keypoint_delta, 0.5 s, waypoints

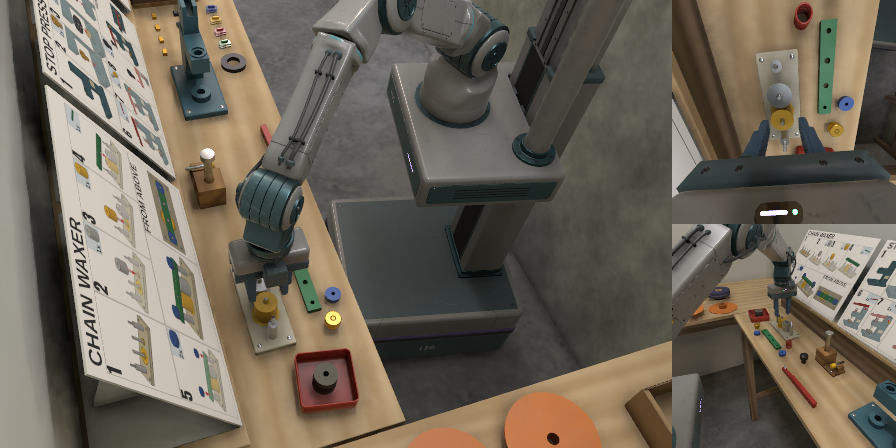R -14 914 554, 0 100 -1, 95 0 32, 41. Camera 996, 8 79 60, 99 -10 0

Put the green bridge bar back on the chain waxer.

R547505570501501500501500500
